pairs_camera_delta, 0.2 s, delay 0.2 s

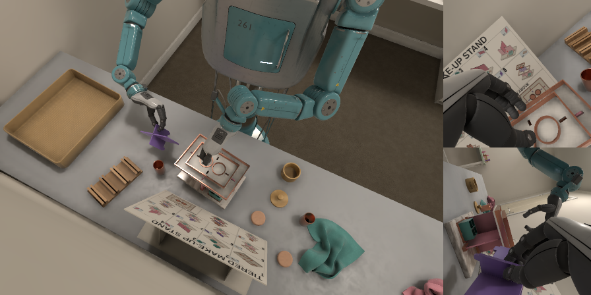R -233 -73 997, 14 94 30, 84 5 -54, 0, tips 16 40 125, 25 54 125, 9 53 126. L -36 17 878, -13 37 92, 52 -76 38, 30, tips 15 -25 125, 23 -70 126, 6 -68 126. Base. Camera 1009, 6 -44 -90

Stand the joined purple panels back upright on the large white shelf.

R: position x=+2 y=-10 z=-24 rotation rx=+1.4 ry=+17.3 rz=-1.1 grip=+1 thumb thumb_x=+3 thumb_y=+26 thumb_z=-12 index index_x=-4 index_y=-10 index_z=-4 middle middle_x=-4 middle_y=-14 middle_z=-8 | L: position x=-8 y=-20 z=-3 rotation rx=+10.8 ry=-13.3 rz=-2.6 grip=-8 thumb thumb_x=+0 thumb_y=-2 thumb_z=+0 index index_x=+0 index_y=+4 index_z=+0 middle middle_x=+0 middle_y=+2 middle_z=+0 | base forward=+0 left=+0 turn_left=+0.0
